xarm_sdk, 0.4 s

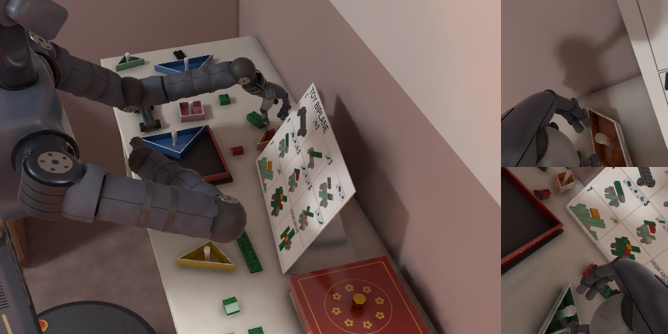R 373 10 75, 0 0 -100, 99 17 0, 36, tips 15 21 125, 24 72 125, 6 72 125, -10 40 66, -22 39 60. L 703 261 81, 0 0 -100, -96 -29 0, 36, tips 15 -22 124, 24 -73 125, 7 -72 125, -10 -41 66, -22 -39 60. Camera 108 -1206 1304, 25 70 -67, 94 -33 1
right.set_servo_cartesian([373.4, 10.1, 75.3, -179.7, -0.2, 99.8])
right.set_gripper_position(318)
right.move_thumb(15.0, 21.2, 124.6)
right.move_index(24.1, 72.0, 125.1)
right.move_middle(6.0, 72.4, 124.8)
right.move_ring(-10.0, 39.8, 65.9)
right.move_little(-21.6, 38.9, 60.1)
left.set_servo_cartesian([703.0, 261.1, 80.7, 179.8, -0.2, -72.9])
left.set_gripper_position(318)
left.move_thumb(14.8, -21.5, 123.9)
left.move_index(23.7, -72.6, 125.2)
left.move_middle(6.5, -72.4, 124.8)
left.move_ring(-10.2, -40.7, 65.6)
left.move_little(-21.7, -38.7, 59.6)

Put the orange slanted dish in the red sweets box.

right.set_servo_cartesian([373.2, 10.6, 76.0, -179.7, -0.2, 99.8])
right.set_gripper_position(321)
right.move_thumb(15.2, 20.8, 123.8)
right.move_index(23.8, 71.9, 124.8)
right.move_middle(5.9, 72.6, 124.9)
right.move_ring(-10.0, 39.9, 65.7)
right.move_little(-21.4, 38.9, 60.2)
left.set_servo_cartesian([713.3, 259.1, 75.7, 180.3, 0.1, -70.3])
left.set_gripper_position(317)
left.move_thumb(14.9, -21.6, 123.9)
left.move_index(23.7, -72.5, 125.3)
left.move_ring(-10.2, -40.8, 64.9)
left.move_little(-21.4, -38.6, 59.6)
